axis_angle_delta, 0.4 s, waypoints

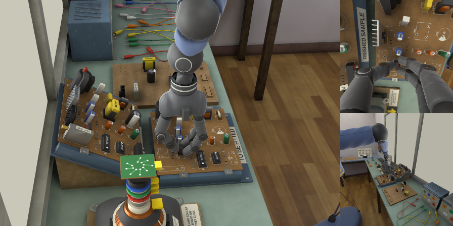R 705 155 833, 0 0 -100, -96 -29 0, 6, tips 0 -15 177, 15 13 178, -15 13 178. Base. Camera 624 946 1591, 11 -76 -64, -99 -16 3

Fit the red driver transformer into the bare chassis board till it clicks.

position: -0.1 -0.1 -0.7; rotation: 0.08 0.14 -0.99 0.9; gripper: 0.0; thumb: 0.0 0.8 -0.3; index: 0.0 -0.6 -0.2; middle: 0.0 -0.6 -0.2
base: 0.0 0.0 0.0
